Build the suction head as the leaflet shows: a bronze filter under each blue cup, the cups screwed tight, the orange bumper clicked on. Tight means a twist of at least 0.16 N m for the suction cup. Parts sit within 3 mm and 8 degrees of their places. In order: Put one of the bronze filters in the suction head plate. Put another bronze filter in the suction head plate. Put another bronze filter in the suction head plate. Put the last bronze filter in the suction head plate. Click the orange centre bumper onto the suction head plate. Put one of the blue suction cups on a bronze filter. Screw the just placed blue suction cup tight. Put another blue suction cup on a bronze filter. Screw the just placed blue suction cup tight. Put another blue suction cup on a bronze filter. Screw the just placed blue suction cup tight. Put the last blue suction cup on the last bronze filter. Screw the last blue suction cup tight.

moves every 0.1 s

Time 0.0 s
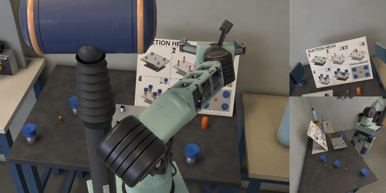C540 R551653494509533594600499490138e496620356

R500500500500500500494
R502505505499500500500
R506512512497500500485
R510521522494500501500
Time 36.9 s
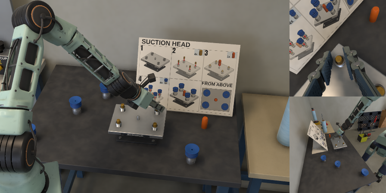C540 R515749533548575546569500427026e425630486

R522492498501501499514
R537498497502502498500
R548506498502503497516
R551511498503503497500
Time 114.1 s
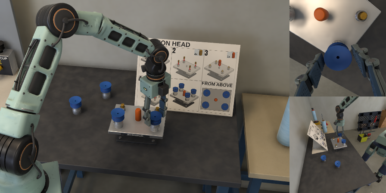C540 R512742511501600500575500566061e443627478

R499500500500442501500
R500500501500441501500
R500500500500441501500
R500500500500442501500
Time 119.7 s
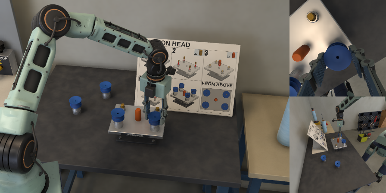C540 R512742511500600500585500447050e436633487

R500498500500516499500
R500498500500511499500
R500498500500506499500
hold
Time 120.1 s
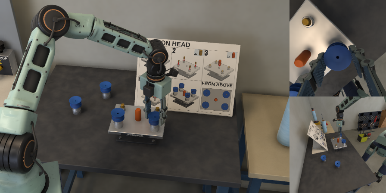C540 R512742511500600500578500437050e436634488

hold
hold
hold
R500497500
hold
R500496500
hold
hold
R500500500500500500500
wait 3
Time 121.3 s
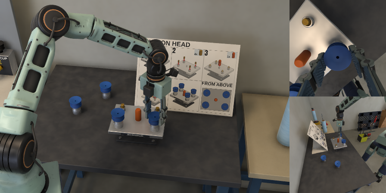C540 R512742511500600500578500437050e436634488

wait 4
R500500500500500500514
hold
hold
hold
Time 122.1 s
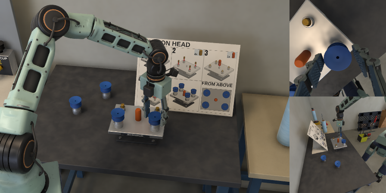C540 R512742511500600500578500437064e436634487

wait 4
R500501500
R500502500499501500500
hold
hold
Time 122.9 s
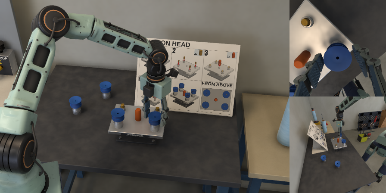C540 R512743511500600499577500436064e436635488

hold
R499486500501499500503
R496473502500494500507
R483471509500476500500
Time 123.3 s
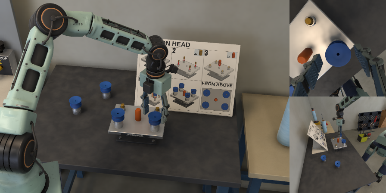C540 R511739511500600500578500438070e434632486

R471476516500458500506
R463485520499450500500
R459494522499448501505
R458501523499449501500
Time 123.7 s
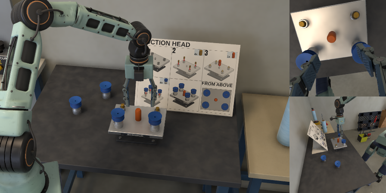C540 R495730519501600500600499507082e426623480

R458504524500449501500
R457505523500449501500
R458506523500449501500
R458506523500448501500
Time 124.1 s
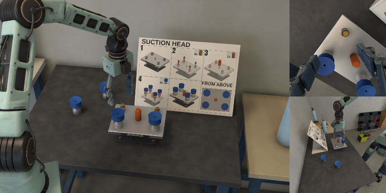C540 R479732528501600500573499569081e421619476

R458506523499449501500
R458506523500449501500
R458506523500449501500
R458506523500449501500
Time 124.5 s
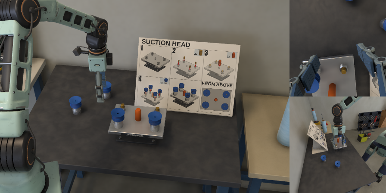C540 R458735540501600500492500600081e419619476

R458508523500449501500
R458511523500448501500
R459514522500449501500
R462520520500449501500
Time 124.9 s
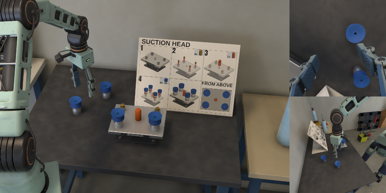C540 R440739550500600500423501564081e417622480

R467526518500450501500
R478527512500459501500
R490522505500472500500
R497513502501485500500
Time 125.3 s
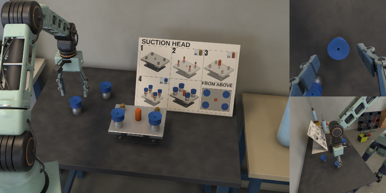C540 R429750556501600499400501507081e418629486

hold
hold
R500499499500500501500
hold
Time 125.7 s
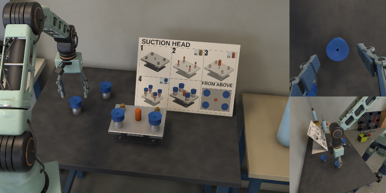C540 R429751556500600500400500503081e419629486

R500500500
R500502500
R500510500
R500519499500500500489
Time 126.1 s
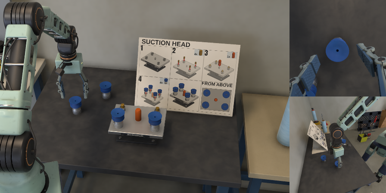C540 R429753556500600500400500503081e419630487

R500521499
R500517499500500500487
R500510500
R500506500
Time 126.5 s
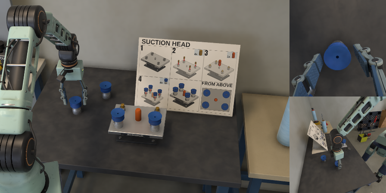C540 R429760556500600500400500503068e420634490

R500503500
hold
hold
R500500500500500500460
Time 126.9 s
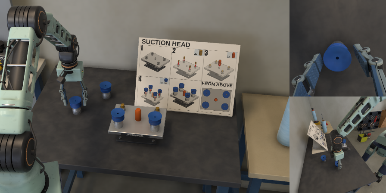C540 R429761556500600500400500503068e420634490

R500500500500500500460
R500500500500500500460
R500500500500500500460
R500500500500500500490
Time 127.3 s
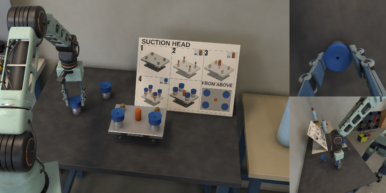C540 R429761556500600500400500503050e420634490

R500500500500500500490
R500500500500500500490
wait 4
R507490498500491500500
R514480496500480500500
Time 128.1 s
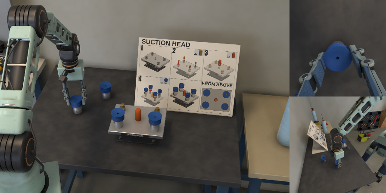C540 R431758555500600500400500493050e420633489

R522476492500467500500
R528477490499455500500
R531477490499451501500
R532478489499450501500
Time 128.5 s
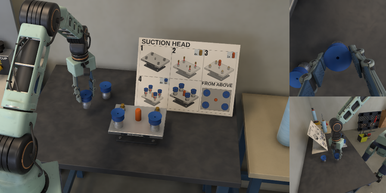C540 R444748551500600500426500432050e431626482

R532479488499449501500
R532480488499449500500
R534480489500449500500
R533481489500450501500
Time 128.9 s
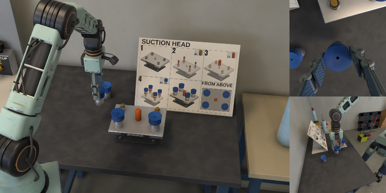C540 R456740546501600500485500401050e444622473

R534482489500449501500
R535483488499449500500
R535485488499449500500
R534490489500451501500
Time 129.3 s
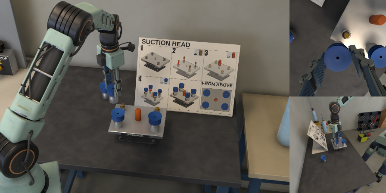C540 R473732540500600500566500425050e455621465

R527499491500459501500
R518507493500469500500
R508507497500483499500
hold
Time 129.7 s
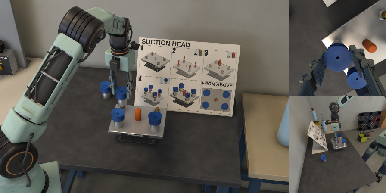C540 R480734537500600500589500455050e462624461

hold
R500500500500500500500
R500502501
R500504501
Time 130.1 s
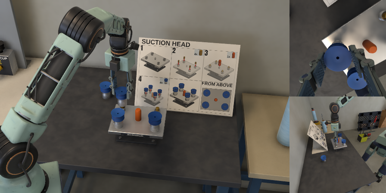C540 R480734538500600500590500456050e462624462

R500505500
R500505500
R500505500
R500505500
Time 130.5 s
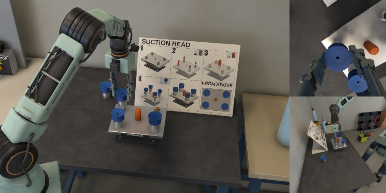C540 R480736538500600500590500456050e462625462

R500505500
R500505500
R500505500
R500505500
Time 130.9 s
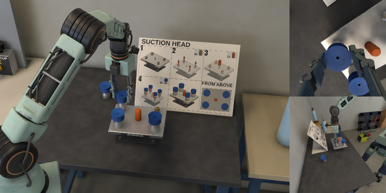C540 R480739538500600500590500455050e463626463

R500504500
R500504500
R500505500
R500505500
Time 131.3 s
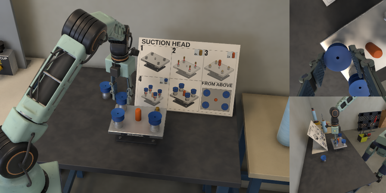C540 R480741538500600500590500456050e463627464

R500503500
R500500500
hold
hold
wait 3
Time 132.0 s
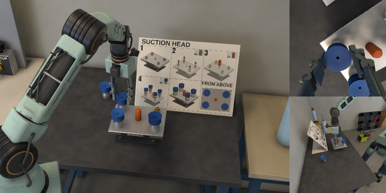C540 R480741538500600500590500455050e463627464

R500500501500525500500
R500501500500550500500
R500501500500557500500
R500501500500558499500
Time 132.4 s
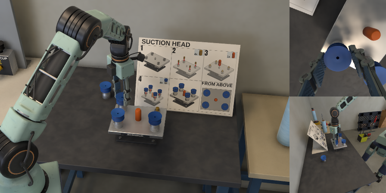C540 R480741538500600500549500413050e459625466

R500500500500559499500
R500500500500559499500
R501500500500558499500
R501500500500558499500
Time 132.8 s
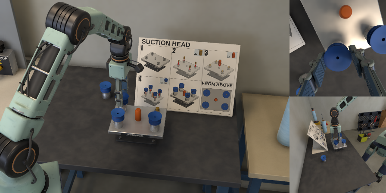C540 R480741538500600500463500407050e452624470

R501500500500558499500
R501500500500558499500
R501500500500558499500
R501500500500559498500
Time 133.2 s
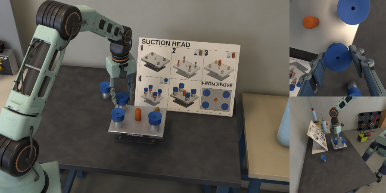C540 R480741538499600500408499461050e445623473

R501500500500558498500
R501500500500559498500
R501500500500559498500
R501500500500558498500
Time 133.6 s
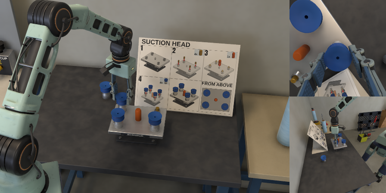C540 R480741538499600501418499558050e439624477

R501500500499558498500
R501500500499558498500
R501500500499558498500
R501500500499558498500
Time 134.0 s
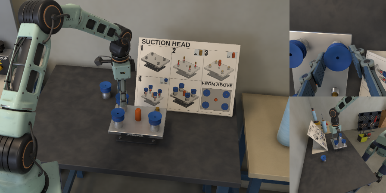C540 R480742538500600501482499598050e432625481

R502499500499559499500
R502499500499558500500
R502499500499559500500
R502499500499559499500
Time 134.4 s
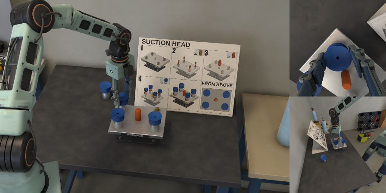C540 R480742538500600501574499567050e425628485

R502499500499559499500
R502499500500559499500
R502499500500558499500
R502499500500554499500
